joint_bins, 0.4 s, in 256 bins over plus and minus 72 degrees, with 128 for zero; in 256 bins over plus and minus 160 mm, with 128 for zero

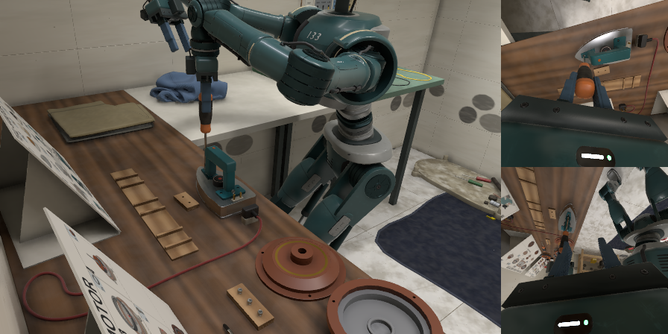R joints 101 13 -72 61 -57 102 95, 475 9 315, -33 44 -83, -60 -78 -17, 50. L joints 102 49 -83 108 -78 103 -119, 425 205 221, 1 0 -100, 0 100 0, 28. Torso joints 353. Base. Camera 494 1134 558, -17 -86 -48, -98 17 4

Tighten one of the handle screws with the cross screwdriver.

128 128 128 128 128 128 128 116 133 128 123 128 131 126 194 18 128 128 128 128
